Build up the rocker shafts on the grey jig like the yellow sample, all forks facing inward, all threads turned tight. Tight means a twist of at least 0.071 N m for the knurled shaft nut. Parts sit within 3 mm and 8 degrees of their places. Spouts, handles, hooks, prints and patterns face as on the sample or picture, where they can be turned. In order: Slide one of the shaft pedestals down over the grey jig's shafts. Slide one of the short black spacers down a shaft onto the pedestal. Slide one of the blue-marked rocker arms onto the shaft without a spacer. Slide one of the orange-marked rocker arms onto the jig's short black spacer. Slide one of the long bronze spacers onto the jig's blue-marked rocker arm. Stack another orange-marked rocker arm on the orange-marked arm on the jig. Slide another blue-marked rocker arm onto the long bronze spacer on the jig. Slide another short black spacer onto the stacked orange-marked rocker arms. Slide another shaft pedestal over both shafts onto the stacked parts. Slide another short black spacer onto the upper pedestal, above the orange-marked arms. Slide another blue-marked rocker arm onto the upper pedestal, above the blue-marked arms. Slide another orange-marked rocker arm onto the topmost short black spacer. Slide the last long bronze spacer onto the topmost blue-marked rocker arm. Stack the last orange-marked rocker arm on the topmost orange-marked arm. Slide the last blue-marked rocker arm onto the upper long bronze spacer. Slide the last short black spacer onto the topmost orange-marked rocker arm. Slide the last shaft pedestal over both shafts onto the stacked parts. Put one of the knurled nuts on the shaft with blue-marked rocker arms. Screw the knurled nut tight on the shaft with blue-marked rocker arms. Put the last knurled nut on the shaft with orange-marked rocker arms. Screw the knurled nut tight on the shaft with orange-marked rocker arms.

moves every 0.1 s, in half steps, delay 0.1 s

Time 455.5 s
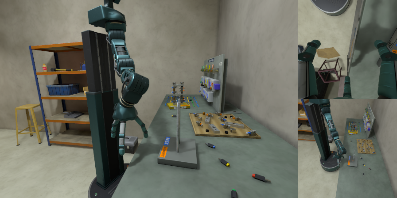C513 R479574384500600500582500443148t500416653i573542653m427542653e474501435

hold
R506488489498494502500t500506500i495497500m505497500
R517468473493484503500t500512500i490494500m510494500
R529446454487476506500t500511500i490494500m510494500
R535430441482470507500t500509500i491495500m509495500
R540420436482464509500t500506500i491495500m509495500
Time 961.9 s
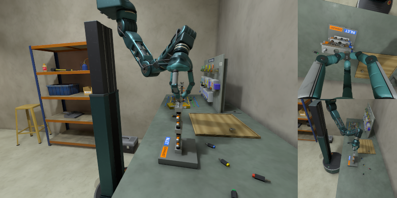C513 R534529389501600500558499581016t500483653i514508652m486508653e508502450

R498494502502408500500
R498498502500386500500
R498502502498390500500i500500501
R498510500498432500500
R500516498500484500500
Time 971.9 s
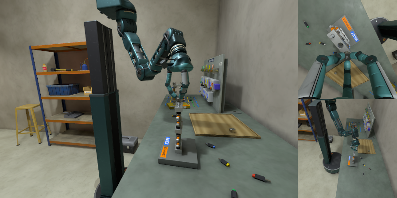C513 R534530390500600500490500599017t500484652i514508653m486508652e501508453

R502506500500614500500
R500498500500574502500i500500499
R500492500500520502500
R500492500502458502500
R498496500502408500500
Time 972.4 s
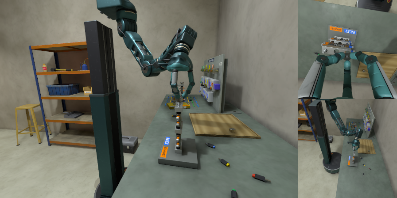C513 R534529389501600500558500582017t500483653i514508652m486508653e508503450

R498498502500386500500i500500501
R498502502498390500500
R500510500498432500500
R500516498500484500500
R500512500502546500500
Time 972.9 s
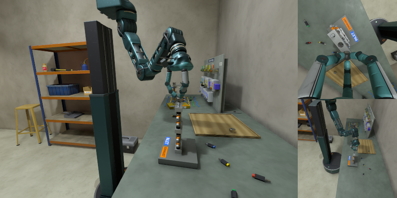C513 R534530390500600500477500597017t500483653i514508653m486508653e500508453

R500508500502594500500
R502510500500616500500
R502508500500614502500
R500498500500574502500
R500492500502520502500i500500499
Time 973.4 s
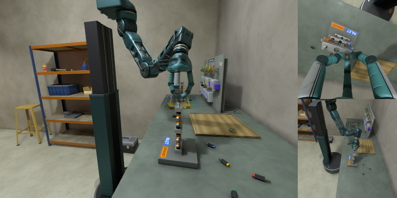C513 R534530390501600500550499587017t500483652i514508653m486508653e507504451

R500492500502456500500
R498494500500408500500
R498498502500388500500
R498500502500390500500i500500501
R498502500498430500500
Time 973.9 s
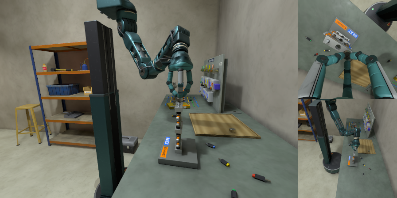C513 R534529390500600501506499600017t500483653i514508652m486508653e503506452

hold
hold
hold
hold
R500500500500500500500
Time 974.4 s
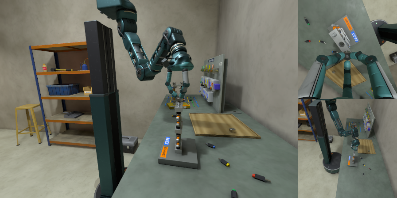C513 R534529389500600500476500597017t500483653i514508653m486508653e500508453

R500500500
hold
R500508500
R500516500500508500500
R500512502500550500500
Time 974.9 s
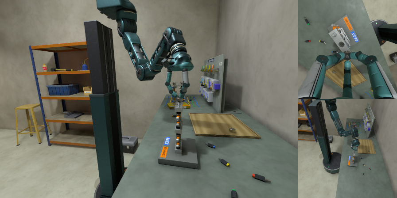C513 R534530389500600500476500597017t500483653i514508653m486508653e500508453

R500508502502594500500
R500508500502614500500
R502506500502610502500t500501500i501501500
R500498500500570502500
R500492502500520502500
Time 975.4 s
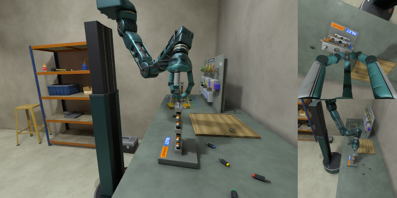C513 R534530389501600501550499587017t500483653i514508653m486508653e507503450

R500492502500456500500t500501499
R500494502502406500500
R498498502500386500500
R498502500498390500500
R498510498498432500500t500499501
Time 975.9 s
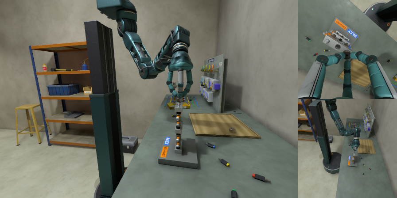C513 R534529390500600501506499600016t500484652i515508653m486508653e503506452

R500516498500484500500
R502512500502546500500
R500508502502594500500
R502510500500616500500
R502508500500614502500
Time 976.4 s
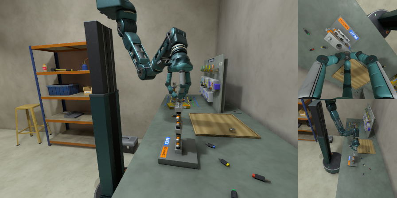C513 R534530390501600500521499598016t500484652i515508653m486508653e505505452

R500500500500572502500
R500492500502520502500t500498501
R500492500502458500500
R498494500500408500500t500499500
R496498501500386500500t500501500
